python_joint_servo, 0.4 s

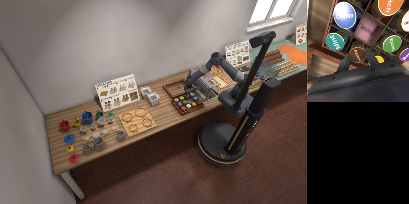R joints -49 62 78 0 40 4, 393 376 78, 0 0 -100, -70 71 0, 49. Torso joints 589. Base. Camera -749 1422 1510, 61 -34 -72, -47 -88 1
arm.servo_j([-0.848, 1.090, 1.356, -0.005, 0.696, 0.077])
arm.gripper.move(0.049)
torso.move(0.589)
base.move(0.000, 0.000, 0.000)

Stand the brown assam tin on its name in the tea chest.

arm.servo_j([-0.847, 1.114, 1.350, -0.005, 0.676, 0.076])
arm.gripper.move(0.039)
